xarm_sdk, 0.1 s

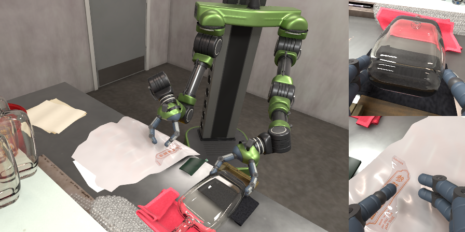R 612 -493 800, 65 -28 -71, -36 -93 4, 30, tips 0 -24 145, 12 24 146, -12 23 146. L 819 -287 806, 69 -63 -35, -67 -74 0, 103, tips 0 60 146, 12 -59 147, -12 -60 147. Camera 1350 -570 1403, -83 13 -55, 11 99 7
right.set_servo_cartesian([612.0, -492.6, 800.0, 177.0, -45.0, -19.0])
right.set_gripper_position(205)
right.move_thumb(0.0, -23.6, 144.8)
right.move_index(11.5, 24.4, 146.3)
right.move_middle(-11.5, 23.5, 146.1)
left.set_servo_cartesian([819.5, -286.5, 805.6, 179.3, -69.2, -41.8])
left.set_gripper_position(692)
left.move_thumb(0.0, 60.4, 146.0)
left.move_index(11.5, -58.9, 146.9)
left.move_middle(-11.5, -60.0, 146.7)

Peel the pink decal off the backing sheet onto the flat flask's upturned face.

right.set_servo_cartesian([611.8, -491.0, 800.7, 177.1, -44.5, -21.1])
right.set_gripper_position(196)
right.move_thumb(0.0, -23.6, 145.8)
right.move_index(11.5, 23.4, 146.3)
right.move_middle(-11.5, 23.5, 147.1)
left.set_servo_cartesian([819.9, -286.8, 805.0, 179.4, -69.2, -41.7])
left.set_gripper_position(593)
left.move_thumb(0.0, 51.0, 146.8)
left.move_index(11.5, -53.0, 148.5)
left.move_middle(-11.5, -50.1, 148.3)
